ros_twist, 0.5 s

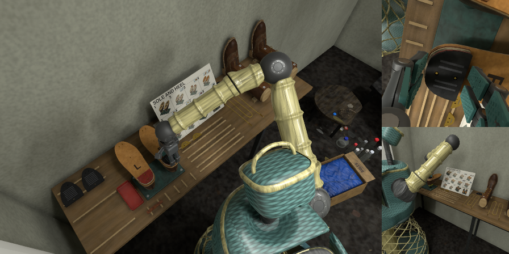R 494 209 190, 0 1 -100, 94 33 0, 58. Base. Camera -57 279 1299, 51 -17 -84, -35 -94 -3

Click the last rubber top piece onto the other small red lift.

twist: {linear: {x: 0.049, y: -0.076, z: 0.061}, angular: {x: -0.02, y: 0.00, z: -0.56}}
gripper: {position: 0.058}
cmd_vel: {linear: {x: 0.000, y: 0.000}, angular: {z: 0.000}}
